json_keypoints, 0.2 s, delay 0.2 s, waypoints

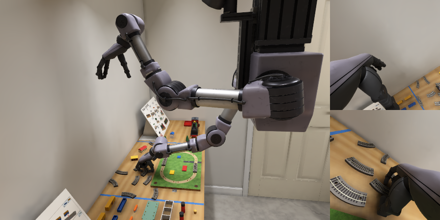R 596 -238 863, 1 -1 -100, 99 -15 1, 20, tips 15 22 109, 23 70 110, 5 44 74, -11 40 66, -27 38 59. L 623 -33 1484, 0 0 -100, -100 0 0, 96, tips 15 12 123, 26 -105 124, 5 -106 125, -16 -106 122, -40 -102 103. Base. Camera 240 815 1606, 19 -93 -30, -98 -18 -5
{"right": {"points": [595.0, -237.2, 982.7, 575.8, -235.0, 862.6, 615.7, -241.1, 862.9], "thumb": [15.2, 21.8, 108.6], "index": [23.0, 70.5, 109.7], "middle": [5.0, 43.8, 74.2], "ring": [-11.3, 40.1, 65.6], "little": [-27.1, 37.7, 59.1]}, "left": {"points": [622.8, -32.7, 1604.5, 565.0, -32.7, 1484.4, 681.0, -32.7, 1484.6], "thumb": [15.0, 11.9, 123.1], "index": [25.9, -105.4, 124.4], "middle": [5.0, -106.2, 125.3], "ring": [-16.1, -106.3, 121.7], "little": [-39.7, -102.0, 103.2]}, "base": [0.0, 0.0, 0.000]}

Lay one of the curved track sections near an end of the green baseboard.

{"right": {"points": [595.4, -237.1, 976.2, 578.3, -235.1, 856.0, 614.9, -240.8, 856.4], "thumb": [15.2, 24.7, 108.2], "index": [22.0, 67.1, 109.4], "middle": [5.0, 43.8, 73.2], "ring": [-11.4, 39.8, 65.4], "little": [-27.3, 37.4, 59.0]}, "left": {"points": [622.8, -32.7, 1604.1, 565.1, -32.8, 1484.0, 681.1, -32.8, 1484.2]}}
